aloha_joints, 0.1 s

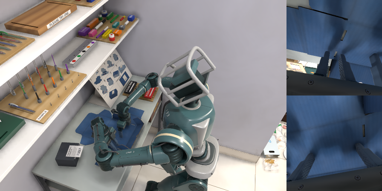R joints 71 21 -90 96 71 -85 75, 424 -39 765, 0 0 -100, -1 -100 0, 100. L joints 75 24 -93 77 102 -95 53, 415 109 778, -49 0 -87, 0 -100 0, 24. Torso joints 325. Base. Camera -53 819 1984, 27 -68 -68, -93 -36 -1
[1.314, 0.416, -1.629, 1.341, 1.788, -1.666, 0.924, 0.21, 1.236, 0.373, -1.563, 1.671, 1.246, -1.487, 1.318, 0.91, 0.325, 0.000, 0.000, 0.000]

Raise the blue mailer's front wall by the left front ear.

[1.328, 0.422, -1.625, 1.355, 1.777, -1.662, 0.928, 0.21, 1.214, 0.380, -1.572, 1.661, 1.236, -1.452, 1.295, 0.91, 0.324, 0.000, 0.000, 0.000]
